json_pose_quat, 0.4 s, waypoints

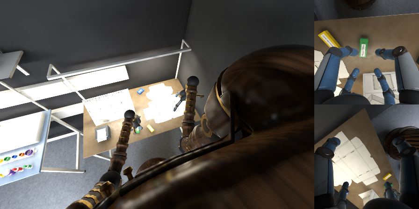R 408 -541 258, 0 0 -100, 0 100 0, 195, tips 0 -110 179, 109 0 179, 0 109 179, -109 0 179. L 548 -90 90, 12 -3 -99, -43 90 -8, 78, tips 0 49 179, 49 0 179, 0 -48 179, -49 0 179. Base. Head -34 58. Camera 92 -41 1121, 44 -29 -85, -55 -83 0
{"right": {"position": [0.408, -0.541, 0.258], "rotation": [0.001, 0.000, -1.000, -0.001], "gripper": 0.195, "thumb": [0.000, -0.110, 0.179], "index": [0.109, 0.000, 0.179], "middle": [0.000, 0.109, 0.179], "ring": [-0.109, 0.000, 0.179]}, "left": {"position": [0.548, -0.090, 0.090], "rotation": [0.057, -0.224, 0.973, -0.028], "gripper": 0.078, "thumb": [0.000, 0.049, 0.179], "index": [0.049, 0.000, 0.179], "middle": [0.000, -0.048, 0.179], "ring": [-0.049, 0.000, 0.179]}, "base": [0.000, 0.000, 0.000], "head": [-0.585, 1.014]}

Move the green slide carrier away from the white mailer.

{"right": {"rotation": [0.001, 0.000, -1.000, 0.000]}, "left": {"position": [0.530, -0.096, 0.077], "rotation": [0.050, -0.179, 0.982, -0.034], "thumb": [0.000, 0.048, 0.180], "index": [0.048, 0.000, 0.179], "middle": [0.000, -0.049, 0.179], "ring": [-0.048, 0.000, 0.179]}}
